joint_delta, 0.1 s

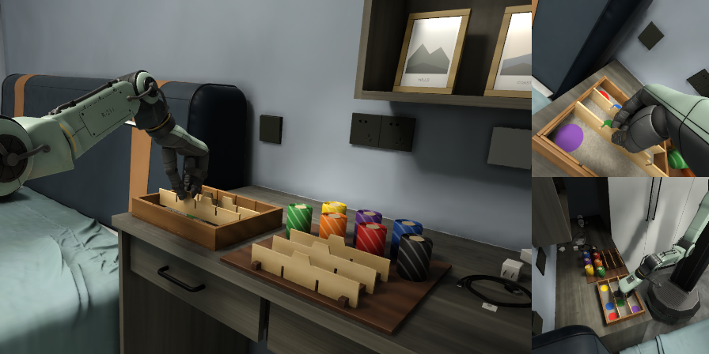R joints 0 21 89 -17 -74 18, 719 -42 73, 1 -10 -100, 94 -34 4, 0, tips 19 47 149, 31 66 150, 8 65 150, -13 52 68. Torso joints 626. Camera -85 -465 311, 94 27 -21, 29 -96 6

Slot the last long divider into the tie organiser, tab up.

R501495490499515504500t499506498i499498499m499495498r500500500
